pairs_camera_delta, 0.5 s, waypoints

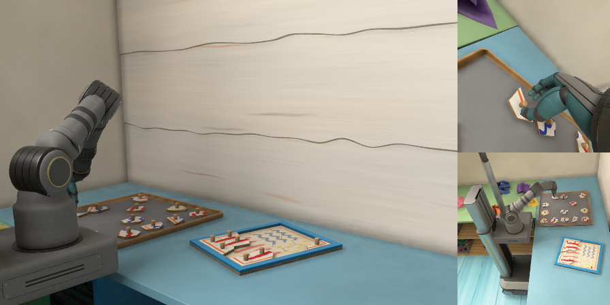R -501 165 1705, 4 99 16, -58 -11 81, 27, tips 13 19 104, 18 59 105, 4 59 105. Base. Camera 1228, -3 -99 -16

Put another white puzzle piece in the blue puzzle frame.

position x=-1 y=+1 z=+0 rotation rx=+0.1 ry=+0.0 rz=+0.1 grip=-1 thumb thumb_x=+0 thumb_y=+0 thumb_z=+0 index index_x=+0 index_y=+0 index_z=+0 middle middle_x=+0 middle_y=+0 middle_z=+0 | base forward=+0 left=+0 turn_left=+0.0
